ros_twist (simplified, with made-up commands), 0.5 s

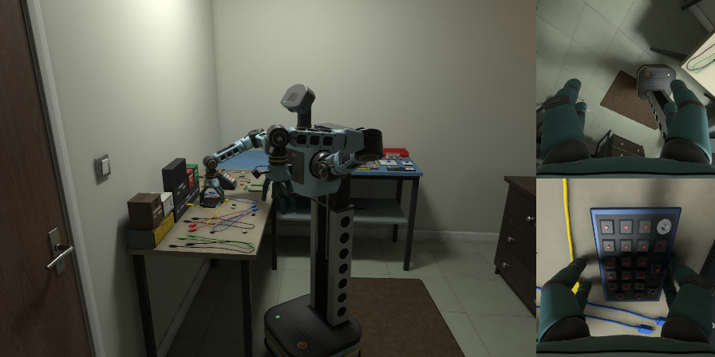R 319 -544 816, 0 0 -100, 82 -57 0, 105, tips 18 -59 131, 19 62 130, -19 62 131, -19 -59 131. L 410 368 1136, 0 0 -100, -1 -100 0, 112, tips 19 66 131, 19 -66 131, -19 -66 131, -19 66 131. Base. Camera 977 1369 1600, -45 -84 -31, -88 47 -1

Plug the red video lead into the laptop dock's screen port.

right_twist: {linear: {x: -0.021, y: 0.015, z: 0.000}, angular: {x: 0.00, y: 0.00, z: 0.00}}
right_gripper: {position: 0.097}
right_thumb: {thumb_x: 0.000, thumb_y: -0.005, thumb_z: 0.000}
right_index: {index_x: 0.000, index_y: 0.002, index_z: 0.001}
right_middle: {middle_x: 0.000, middle_y: 0.004, middle_z: 0.000}
right_ring: {ring_x: 0.000, ring_y: -0.004, ring_z: 0.000}
left_twist: {linear: {x: 0.000, y: 0.000, z: 0.000}, angular: {x: 0.00, y: 0.00, z: 0.00}}
left_gripper: {position: 0.112}
left_thumb: {thumb_x: 0.000, thumb_y: 0.000, thumb_z: 0.000}
left_index: {index_x: 0.000, index_y: 0.000, index_z: 0.000}
left_middle: {middle_x: 0.000, middle_y: 0.000, middle_z: 0.000}
left_ring: {ring_x: 0.000, ring_y: 0.000, ring_z: 0.000}
cmd_vel: {linear: {x: 0.000, y: 0.000}, angular: {z: 0.000}}
